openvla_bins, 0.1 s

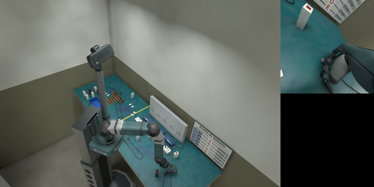R 263 681 1708, -1 79 61, 100 5 -5, 4, tips 18 33 106, 19 60 108, 6 44 65. Base. Camera 1617, 1 -76 -65

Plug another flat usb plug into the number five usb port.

128 126 126 128 128 128 0 128 128 128 128 128 128 128 129 127 128 128 128
